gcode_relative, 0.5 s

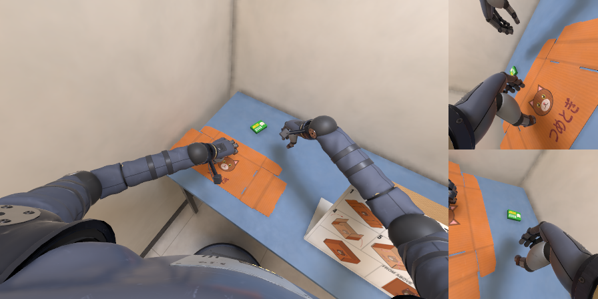R 599 -142 148, -3 -1 -100, 93 36 -4, 27, tips 15 26 124, 21 67 125, 4 69 125, -12 70 122, -27 73 109. L 515 96 81, 26 9 -96, -67 73 -11, 72, tips 15 -3 125, 21 -91 126, 4 -90 125, -12 -92 122, -28 -93 108. Base. Head 12 57. Camera 118 14 770, 53 11 -84, 21 -98 0

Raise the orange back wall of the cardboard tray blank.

T1 G91 G1 X12.9 Y52.6 Z-38.1 A-5.5 B14.8 C-2.4 S30.8
T2 G91 G1 X3.0 Y16.1 Z-43.5 A4.2 B1.3 C-5.0 S72.8
